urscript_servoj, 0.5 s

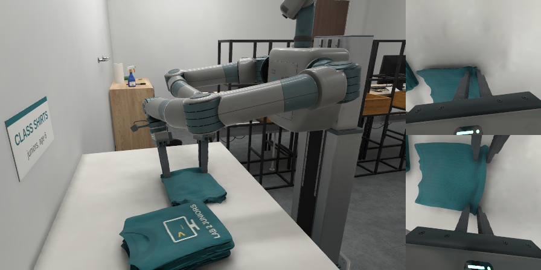R joints 82 28 -102 130 -114 69 104, 433 -12 18, 7 27 -96, 5 -96 -27, 21. L joints 81 5 -95 81 -95 99 81, 579 -7 20, -10 26 -96, 5 -96 -27, 21. Torso joints 625. Base. Camera 680 928 489, -24 -92 -32, -97 25 0
servoj([1.4366, 0.4845, -1.7801, 2.2677, -1.9886, 1.1995, 1.8087]) # right
rq_move(214) # right
servoj([1.4218, 0.0888, -1.6516, 1.4186, -1.6645, 1.7339, 1.4133]) # left
rq_move(212) # left
set_torso([0.625])
set_base([0.000, 0.000, 0.0000])

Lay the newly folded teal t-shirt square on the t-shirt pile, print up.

servoj([1.4048, 0.5278, -1.7653, 2.2732, -2.0147, 1.1327, 1.7816]) # right
rq_move(215) # right
servoj([1.4504, 0.0441, -1.7177, 1.3676, -1.6303, 1.7535, 1.4139]) # left
rq_move(215) # left
set_base([0.000, 0.000, -0.0002])
